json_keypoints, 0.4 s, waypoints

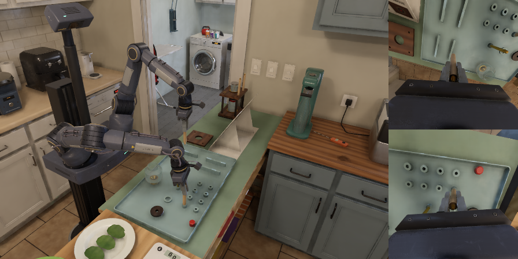R 640 -59 966, 19 5 -98, 27 -96 0, 15. L 472 216 1099, 1 -1 -100, 25 -97 1, 15. Base. Camera 1099 -818 1817, -42 75 -51, 87 49 2
{"right": {"points": [617.8, -64.3, 1083.3, 635.6, -41.9, 965.5, 644.8, -75.2, 965.6]}, "left": {"points": [471.7, 217.6, 1218.8, 476.8, 199.7, 1099.0, 468.0, 233.1, 1098.6]}, "base": [0.0, 0.0, 0.000]}

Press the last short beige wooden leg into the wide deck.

{"right": {"points": [590.5, -58.4, 1139.1, 608.3, -40.6, 1021.3, 615.9, -59.2, 1021.4]}, "left": {"points": [525.3, 168.4, 1268.9, 528.6, 157.6, 1149.0, 523.5, 177.0, 1148.8]}, "base": [0.0, -0.4, 0.000]}
